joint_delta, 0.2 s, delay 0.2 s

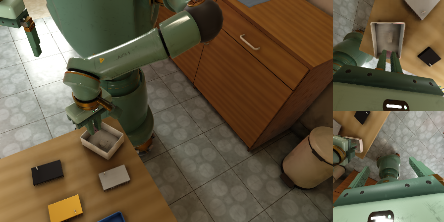R joints 133 28 -92 102 -103 118 -145, 465 -95 273, 0 0 -100, 0 -100 0, 110. L joints 123 22 -120 99 126 -77 148, 519 95 62, 1 0 -100, 83 -56 1, 13. Torso joints 204. Camera 904 291 685, -62 0 -78, -13 98 11

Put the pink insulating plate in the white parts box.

L453495484492441538500496
